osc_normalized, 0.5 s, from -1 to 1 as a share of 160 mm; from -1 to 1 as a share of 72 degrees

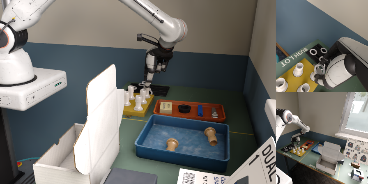R 538 265 93, -22 -5 -97, -39 92 4, 21, tips 21 36 177, 21 94 179, 10 63 93, -14 59 84, -30 58 75. Base. Camera 866 -813 478, -30 88 -36, 95 33 0

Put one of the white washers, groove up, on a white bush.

[0.005, -0.007, -0.238, -0.004, 0.001, 0.000, 0.92, 0.000, 0.000, 0.000, 0.000, 0.000, 0.000, 0.005, 0.001, 0.007, 0.001, -0.001, 0.006, -0.004, 0.000, 0.007, 0.000, 0.000, 0.000]
